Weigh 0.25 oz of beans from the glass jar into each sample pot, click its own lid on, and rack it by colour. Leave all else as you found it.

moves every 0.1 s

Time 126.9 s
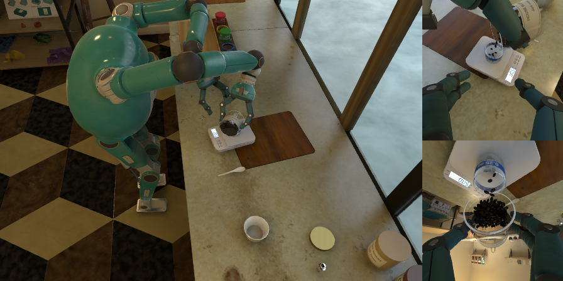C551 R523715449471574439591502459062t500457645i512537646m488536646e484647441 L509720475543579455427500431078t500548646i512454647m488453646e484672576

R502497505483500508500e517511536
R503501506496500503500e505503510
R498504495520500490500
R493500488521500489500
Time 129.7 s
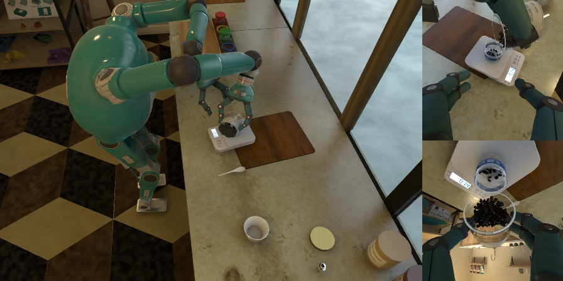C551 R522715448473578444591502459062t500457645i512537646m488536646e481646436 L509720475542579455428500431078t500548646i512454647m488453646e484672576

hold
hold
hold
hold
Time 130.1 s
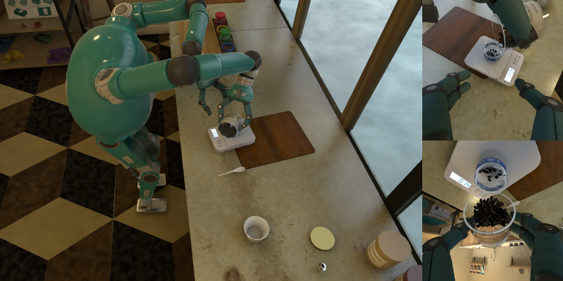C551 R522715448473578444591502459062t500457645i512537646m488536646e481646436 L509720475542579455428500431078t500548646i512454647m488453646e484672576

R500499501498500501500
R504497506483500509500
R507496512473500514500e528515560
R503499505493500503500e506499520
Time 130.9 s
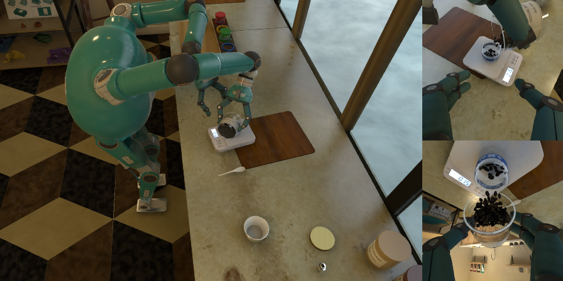C551 R522715447473578443591502459062t500457645i512537646m488536646e481645437 L508720474543579456427500431078t500548646i512454647m488453646e484672575

hold
hold
hold
hold
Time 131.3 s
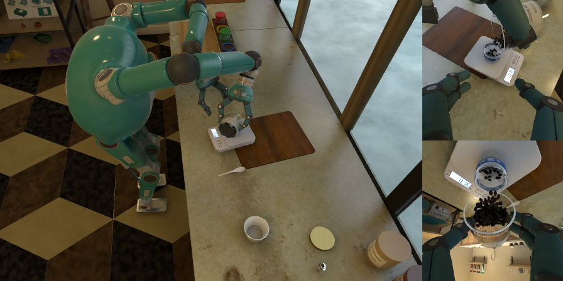C551 R522715448473578443591502459062t500457645i512537646m488536646e481645437 L509720475543579455428500431078t500548646i512454647m488453646e484672576

hold
R504497507484500508500
R507495511473500514500
R502499505492500504500
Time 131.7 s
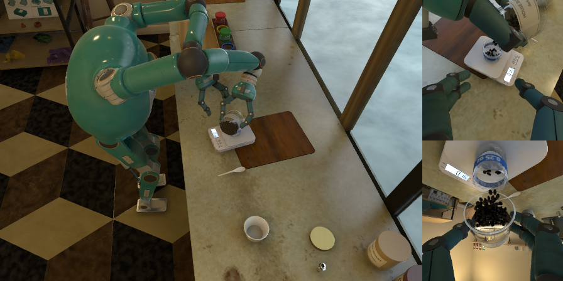C551 R524714451465560428591503459062t500457645i512537646m488536646e487649449 L509720475542579455428500431078t500548646i512454647m488453646e484672575

R495502493518500490500
R493501489520500489500
R496501495509500496500
R501501502
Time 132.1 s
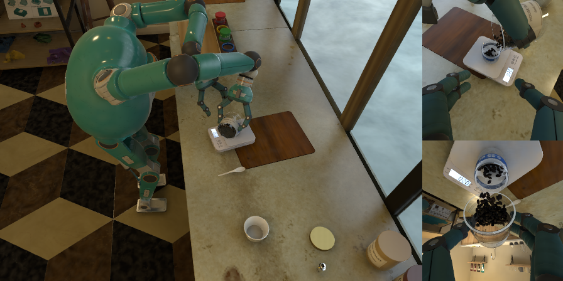C551 R522715448473577443591502459062t500457645i512537646m488536646e481646437 L508720474543579456427500431078t500548646i512454647m488453646e484672575

hold
hold
hold
hold
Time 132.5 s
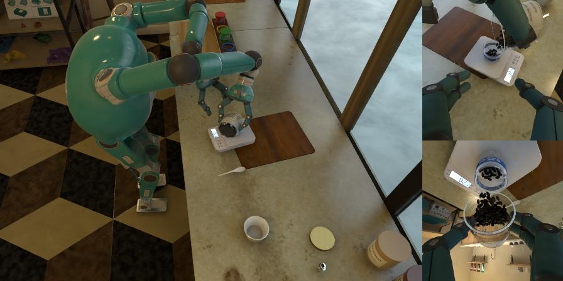C551 R522715448473577443591502459062t500457645i512537646m488536646e481646437 L509720475543579455428500431078t500548646i512454647m488453646e484672576

hold
hold
R503497505488500506500e513503529
R504496509479500510500
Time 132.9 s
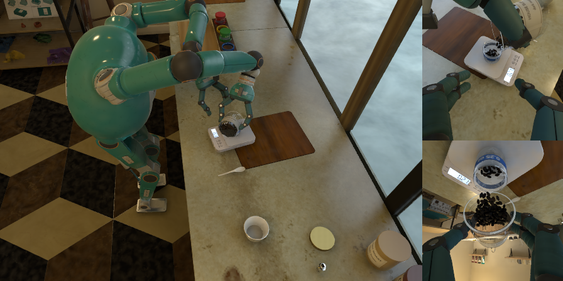C551 R523714449469569435591503459062t500457645i512537646m488536646e483646442 L509720475543579456427500431078t500548646i512454647m488453646e484672576

R502499505494500503500
R497502495514500493500
R495501491515500492500
hold
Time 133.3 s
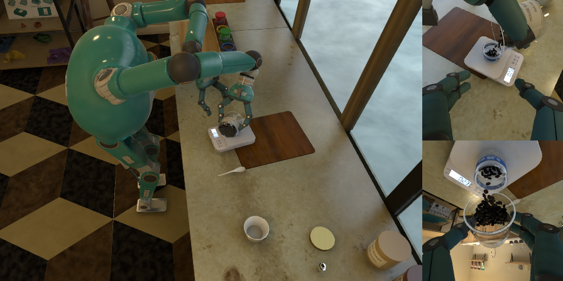C551 R522715448472577442591502459062t500457645i512537646m488536646e482645439 L508720474543579456427500431078t500548646i512454647m488453646e484672576

hold
hold
hold
hold
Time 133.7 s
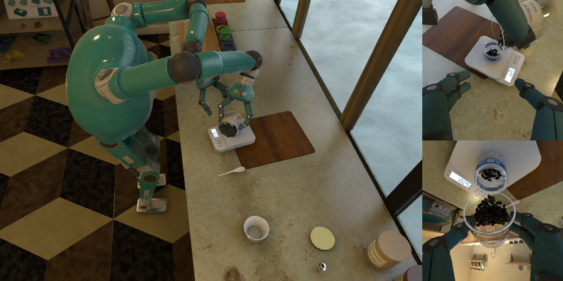C551 R522715448472576442591502459062t500457645i512537646m488536646e482645438 L509720475542579455428500431078t500548646i512454647m488453646e484672576

hold
hold
hold
R499500498504500498500
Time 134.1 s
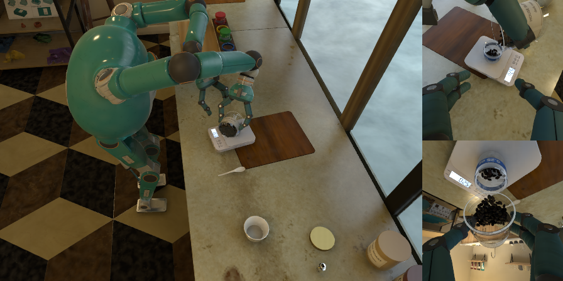C551 R522715448473577442591502459062t500457645i512537646m488536646e482645438 L509720475542579455428500431078t500548646i512454647m488453646e484672576

R498500496507500496500
R497500494510500495500
R496500494513500494500
R496500493515500493500
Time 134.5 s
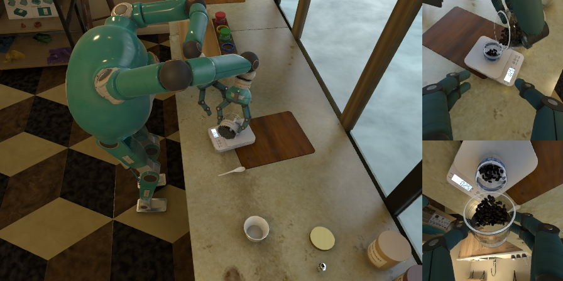C551 R521716446479588456591501460062t500457645i512537646m488536646e476645429 L509720475542579455427500431078t500548646i512454647m488453646e484672576

R496500492515500492500
R496501493516500492500
R497501495516500492500
R497501495516500493500
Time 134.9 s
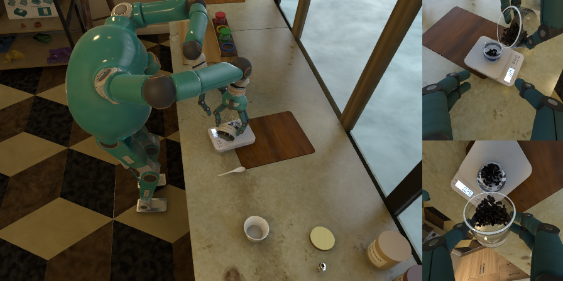C551 R520717444490597478592500460062t500457645i512537646m488536646e466647414 L509720475542579455427500431078t500548646i512454647m488453646e484672576

R497500494516500493500 L501498500
R493499486515500493500 L504490496501500501500
R489497478514500493500 L508483491503500503500
R486495473510500495500 L516485482506500505500
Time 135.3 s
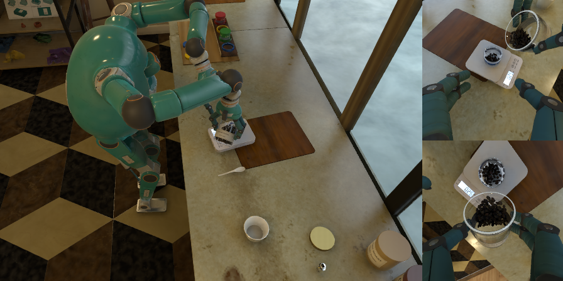C551 R517716437500600500592500460062t500457645i512537646m488536646e453653400 L512715472540581458427500431078t500548646i512454647m488453646e484670573

R485495471506500497500 L524491474508500507500
R488495476503500498500 L526498473508500507500
R492496482 L523504476507499506500
R494496487501500500500 L521507480506499506500
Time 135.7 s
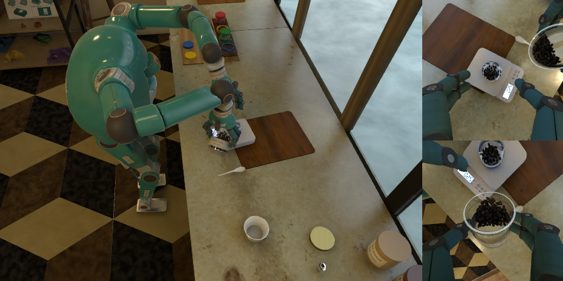C551 R512714427503600505592500460062t500457645i512537646m488536646e442659393 L521716461531590468428500431078t500548646i512454647m488453646e479670553

R496497492 L516512486504500504500
R498499497 L510516491503500502500
L506513496
hold
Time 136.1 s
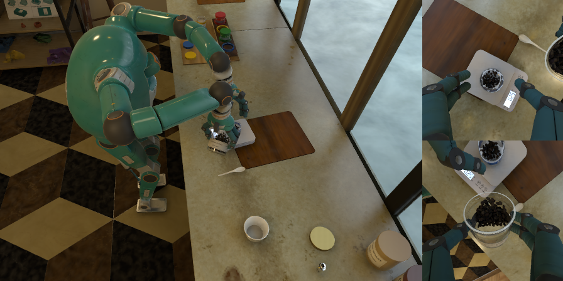C551 R512714426502600505592500460062t500457645i512537646m488536646e441660392 L525721458527592471427500431078t500548646i512454647m488453646e474674540

hold
hold
hold
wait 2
R501500501 L501499499
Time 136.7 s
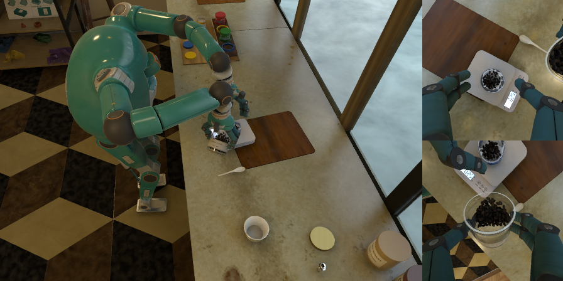C551 R512714426502600505592500460062t500457645i512537646m488536646e441660392 L525721458528592471427500431078t500548646i512454647m488453646e474674541

hold
hold
hold
R500499500 L501509501t500493500i500507500m500507500
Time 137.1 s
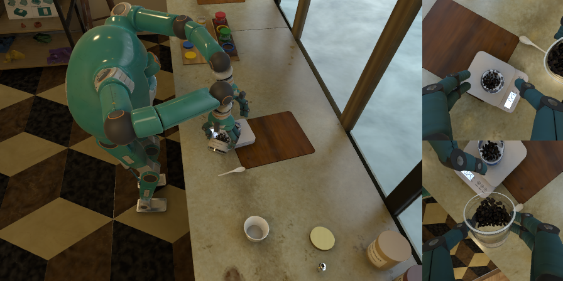C551 R512714426502600505592500460062t500457645i512537646m488536646e441660392 L526720458528592471427500431078t500548646i512454647m488453646e474674540

L501518501t500488500i500512500m500512500
L501521501t500488500i500512500m500512500
L501518500t500489500i500512500m500512500
L500514500t500488500i500512500m500512500
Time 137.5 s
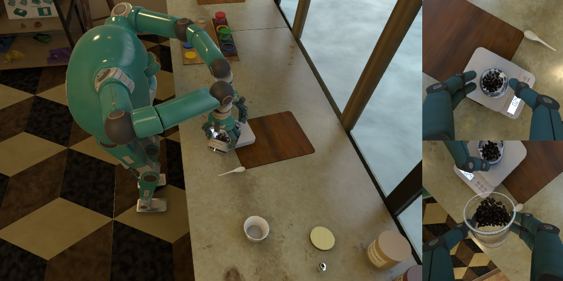C551 R512714426502600505592500460062t500457645i512537646m488536646e441660392 L526728458528592471427500431054t500536646i512465647m488465646e475678541

L499510500t500492500i500507500m500508500
L500505500t500496499i500502500m500502500
L500504500t500493498i500504499m500505499
L500503500500499500500t500489497i500507498m500508498
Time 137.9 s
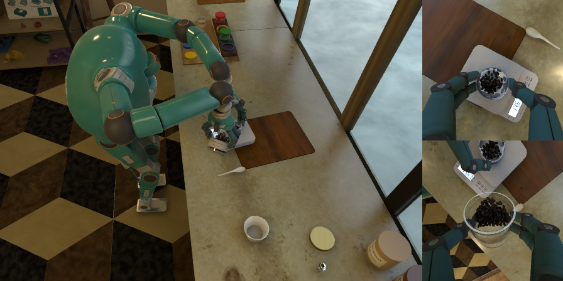C551 R512714426502600505592500460062t500457645i512537646m488536646e441660392 L526731458528591471427500431046t500532646i512470647m488468647e475680541

hold
L500501500500500500500t500489497i500509498m500510498
hold
hold
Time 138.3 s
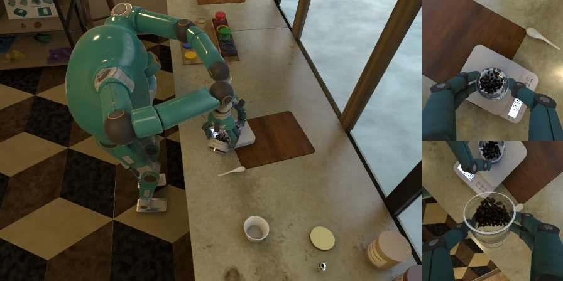C551 R512714426502600505592500460062t500457645i512537646m488536646e441660392 L526731458528591471428500431044t500531645i512470646m488469646e475680542

L499490504
L498480511
L496477525
L493481539
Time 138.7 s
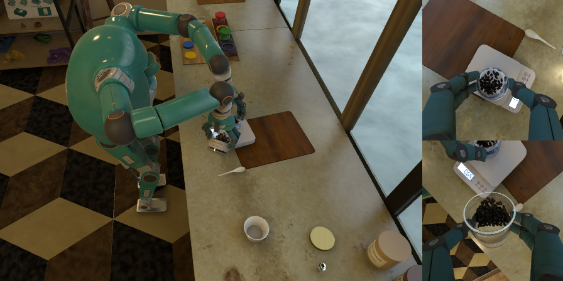C551 R512714426502600505592500460062t500457645i512537646m488536646e441660392 L525724463528591471428500431044t500531645i512470646m488469646e478675549

L492488549
L491493553
L490497555
L490498556
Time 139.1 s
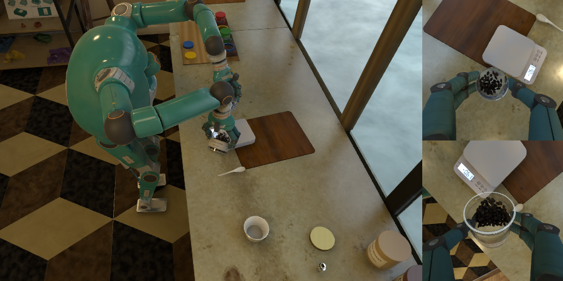C551 R512714426502600505592500460062t500457645i512537646m488536646e441660392 L521721485529591471428500431044t500531645i512470646m488469646e484671574

L490499556
L490500556
L490501556
L490500556
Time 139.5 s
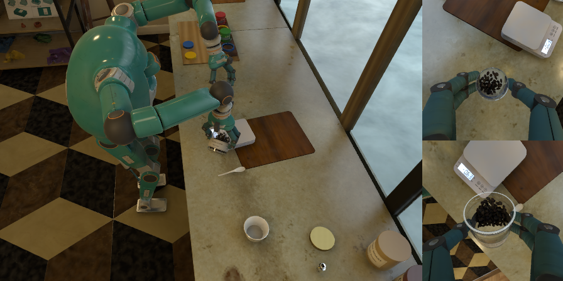C551 R512714426502600505592500460062t500457645i512537646m488536646e441660392 L516721509528591471428500431044t500531645i512470646m488469646e482671599

L490500555
L490500555
L490500555
L490500555
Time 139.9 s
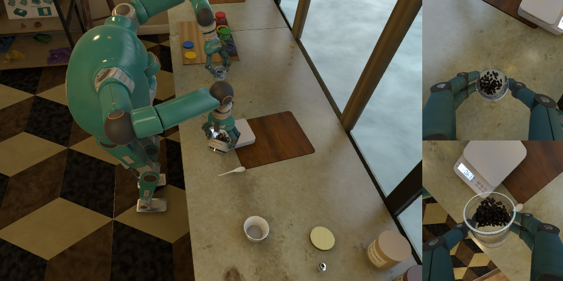C551 R512714426502600505592500460062t500457645i512537646m488536646e441660392 L511721533528591471428500431044t500531645i512470646m488469646e473672622

L490500555
L490501555
L490500555e459498541
L490500555e455496538
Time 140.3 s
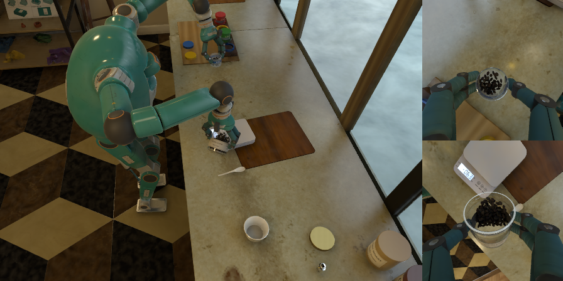C551 R512714426502600505592500460062t500457645i512537646m488536646e441660392 L506721557528591470428499431044t500531645i512470646m488469646e457673641

L490500555e453497534
L490501556501500500500e451496529
L491500556
L490499555
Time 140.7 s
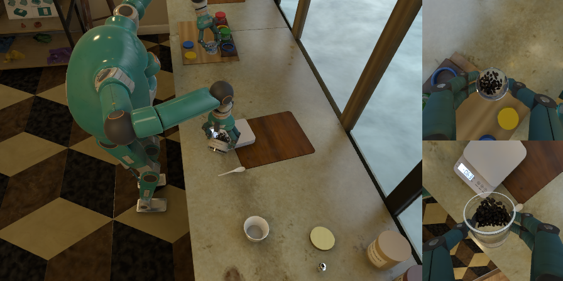C551 R512714426503600506592500460062t500457645i512537646m488536646e441660392 L501721581528591471428500431044t500531645i512470646m488469646e435671654

L490501555
L490500555
L490500555
L490501555
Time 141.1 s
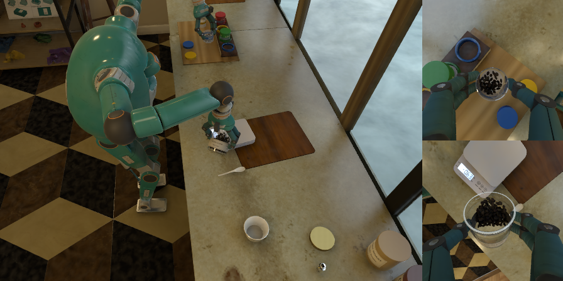C551 R512714426502600505592500460062t500457645i512537646m488536646e441660392 L496721605528591470428499431044t500531645i512470646m488469646e415668659

L490502555
L490505555501501500500
L490512552
L491519548
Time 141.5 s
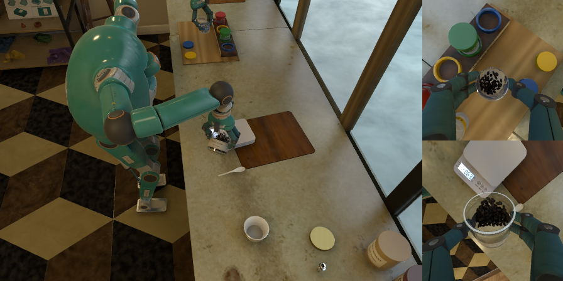C551 R512714426502600505592500460062t500457645i512537646m488536646e441660392 L492723628528591470428500431044t500531645i512470646m488469646e402665658

L494525535
L496528521
L498525510
L500518504
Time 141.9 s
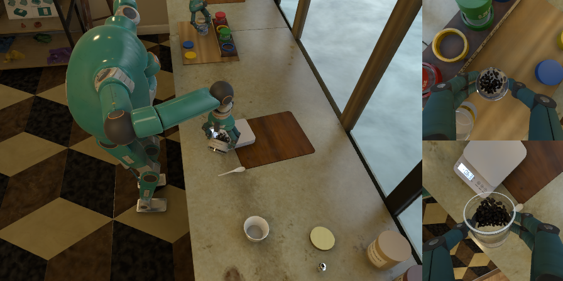C551 R512714426502600505592500460062t500457645i512537646m488536646e441660392 L489734639528591470427500431044t500531645i512470646m488469646e400665658

L500509500
hold
L499503500
hold
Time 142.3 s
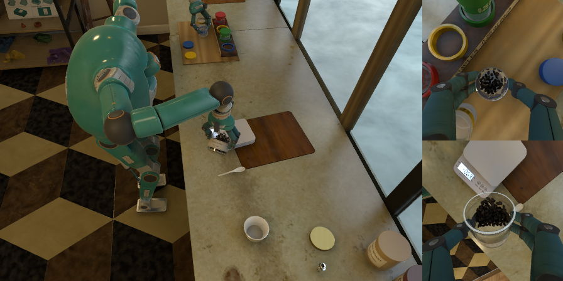C551 R512714426502600505592500460062t500457645i512537646m488536646e441660392 L490736640528591471428500431044t500531645i512470646m488469646e401665658

hold
hold
Lt500494499i500506499m500506499
Lt500499500i500501500m500501500
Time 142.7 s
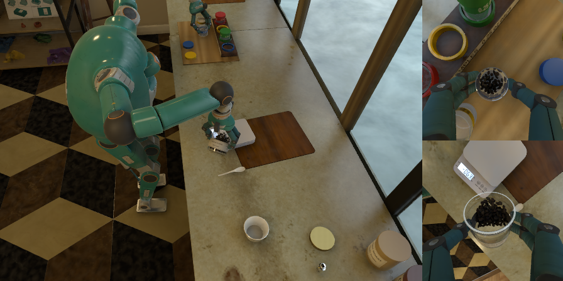C551 R512714426502600505592500460062t500457645i512537646m488536646e441660392 L490736640528591471428500431044t500531645i512470646m488469646e401665658

L500502499t500501500i500499500m500499500
Lt500502500i500497500m500497500
Lt500503500i500496500m500496500
Lt500506500i500493500m500494500
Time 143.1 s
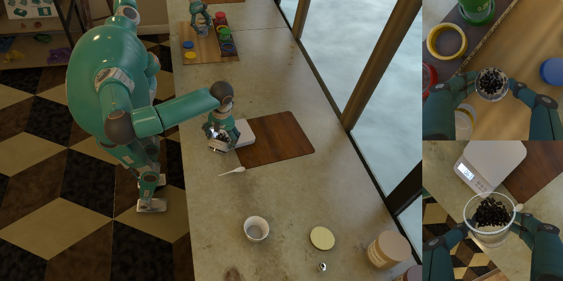C551 R512714426502600505592500460062t500457645i512537646m488536646e441660392 L489737639528591471428500431049t500533645i512467647m488466646e401665658

Lt500515500i500486500m500486500
Lt500520500i500480500m500481500
hold
hold
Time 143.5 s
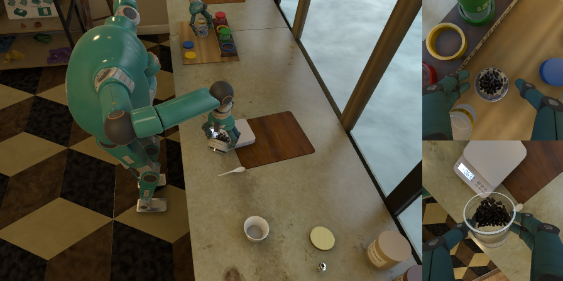C551 R512714426502600505592500460062t500457645i512537646m488536646e441660392 L490737639528591471428500431085t500551645i512450647m488449647e401665658

Lt500504500
hold
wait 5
L500498501
L500496501
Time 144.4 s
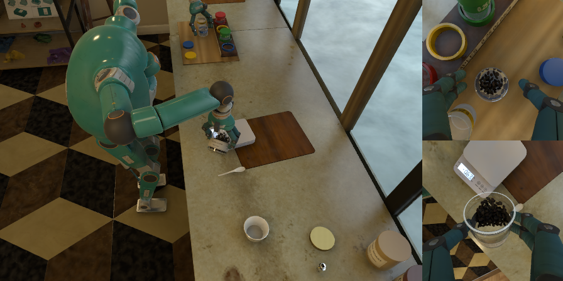C551 R512714426502600505592500460062t500457645i512537646m488536646e441660392 L490736639528591471427500431092t500555645i512446647m488446646e401665658

L499492500
L499488500
L500484500
L499481497501500501500
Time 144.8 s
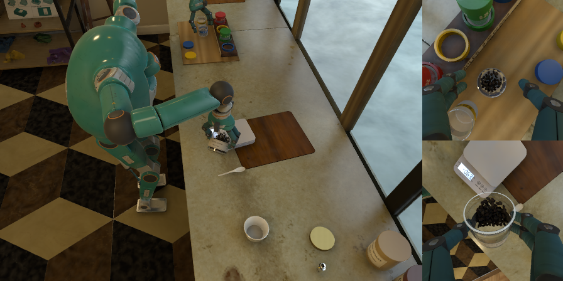C551 R512714426502600505592500460062t500457645i512537646m488536646e441660392 L489731639528591471428500431092t500555645i512446647m488446646e400664658

L494480491503500503500
L487482482506500505500
L481488472509500508500
L476494465511499510500
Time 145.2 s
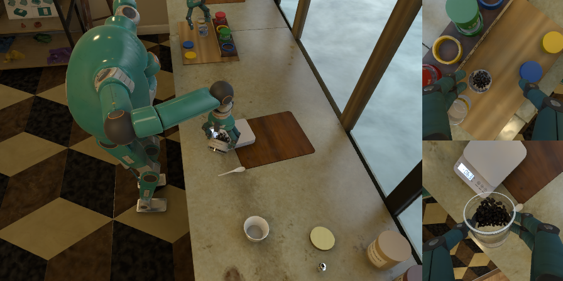C551 R512714426502600505592500460062t500457645i512537646m488536646e441660392 L484724632521595479428500431092t500555645i512446647m488446646e399663657

L474499462512499511500
L475502463512500510500
L478506468510500509500
L483510475508500508500
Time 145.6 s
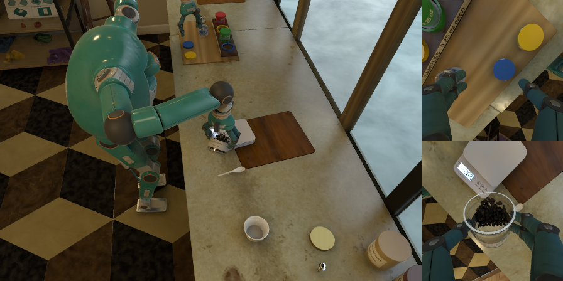C551 R512714426502600505592500460062t500457645i512537646m488536646e441660392 L473725617506600496428502431092t500555645i512446647m488446646e406665658

L489514483505500505500
L494513490503500503500
L497507496
L499502499
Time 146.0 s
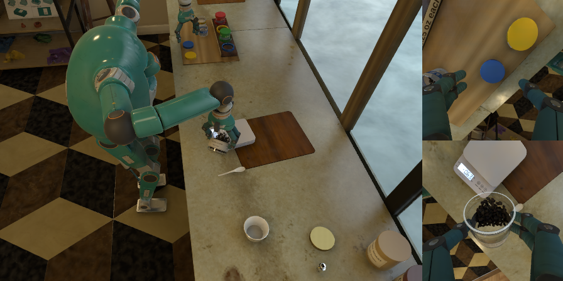C551 R512714426502600505592500460062t500457645i512537646m488536646e441660392 L470730612501600502428502431092t500555645i512446647m488446646e412668659

hold
hold
L501510500t500490500i500507500m500507500
L501520500t500485500i500512500m500513500
